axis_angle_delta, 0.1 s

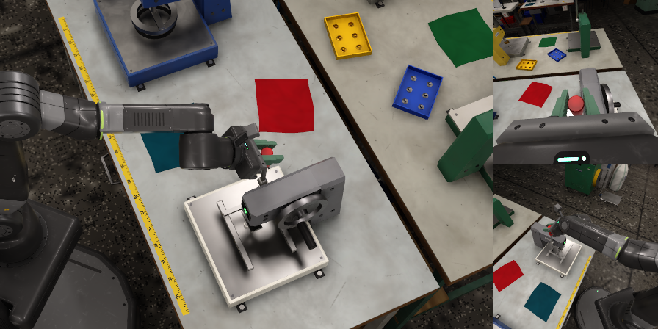R 373 -557 1157, 57 -58 -59, -71 -70 0, 27. Camera -374 -696 2580, 44 12 -89, 35 -94 5

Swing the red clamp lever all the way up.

position: 0.0 0.0 0.0; gripper: 6.0
